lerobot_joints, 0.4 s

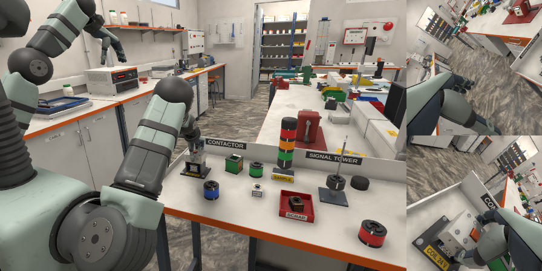R joints 133 -2 27 83 24 -12 -4, 627 -60 82, 1 1 -100, 100 9 1, 52, tips 12 7 105, 20 72 105, 5 72 105, -9 36 47. L joints 152 -6 7 27 70 -85 -62, 525 201 462, 0 0 -100, -100 0 0, 81, tips 13 10 103, 18 -89 104, 3 -89 105, -11 -90 102. Torso joints 654. Base. Camera -110 -464 521, 83 41 -39, 43 -90 -3
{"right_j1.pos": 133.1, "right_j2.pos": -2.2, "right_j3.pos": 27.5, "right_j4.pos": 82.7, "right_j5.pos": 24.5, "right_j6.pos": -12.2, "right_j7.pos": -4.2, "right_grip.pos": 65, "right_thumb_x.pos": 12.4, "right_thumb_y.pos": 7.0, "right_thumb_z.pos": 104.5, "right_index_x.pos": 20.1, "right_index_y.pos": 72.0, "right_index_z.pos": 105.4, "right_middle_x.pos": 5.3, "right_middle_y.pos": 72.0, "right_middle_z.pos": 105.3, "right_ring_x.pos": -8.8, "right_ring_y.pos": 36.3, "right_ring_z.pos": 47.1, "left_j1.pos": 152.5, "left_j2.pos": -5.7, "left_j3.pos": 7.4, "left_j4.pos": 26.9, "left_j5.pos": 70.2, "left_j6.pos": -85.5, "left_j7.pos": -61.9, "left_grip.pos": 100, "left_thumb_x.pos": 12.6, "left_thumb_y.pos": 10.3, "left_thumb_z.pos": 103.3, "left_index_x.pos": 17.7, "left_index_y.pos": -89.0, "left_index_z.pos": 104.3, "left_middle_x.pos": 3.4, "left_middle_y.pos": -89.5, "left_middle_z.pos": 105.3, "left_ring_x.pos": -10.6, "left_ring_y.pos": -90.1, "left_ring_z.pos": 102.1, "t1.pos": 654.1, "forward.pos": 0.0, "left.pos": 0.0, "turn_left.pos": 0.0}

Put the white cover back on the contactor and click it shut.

{"right_j1.pos": 132.4, "right_j2.pos": -2.2, "right_j3.pos": 27.3, "right_j4.pos": 82.9, "right_j5.pos": 24.3, "right_j6.pos": -11.5, "right_j7.pos": -4.1, "right_grip.pos": 44, "right_thumb_x.pos": 19.4, "right_thumb_y.pos": 66.1, "right_thumb_z.pos": 73.0, "right_index_x.pos": 17.8, "right_index_y.pos": 37.8, "right_index_z.pos": 96.3, "right_middle_x.pos": 4.4, "right_middle_y.pos": 38.9, "right_middle_z.pos": 93.1, "right_ring_x.pos": -8.8, "right_ring_y.pos": 36.2, "right_ring_z.pos": 47.7, "left_j1.pos": 152.3, "left_j2.pos": -5.7, "left_j3.pos": 7.2, "left_j4.pos": 26.7, "left_j5.pos": 69.7, "left_j6.pos": -85.6, "left_j7.pos": -61.4, "left_grip.pos": 100, "left_thumb_x.pos": 12.6, "left_thumb_y.pos": 10.3, "left_thumb_z.pos": 103.3, "left_index_x.pos": 17.7, "left_index_y.pos": -89.0, "left_index_z.pos": 104.3, "left_middle_x.pos": 3.4, "left_middle_y.pos": -89.5, "left_middle_z.pos": 105.3, "left_ring_x.pos": -10.6, "left_ring_y.pos": -90.1, "left_ring_z.pos": 102.1, "t1.pos": 653.9, "forward.pos": 0.0, "left.pos": 0.1, "turn_left.pos": 0.0}
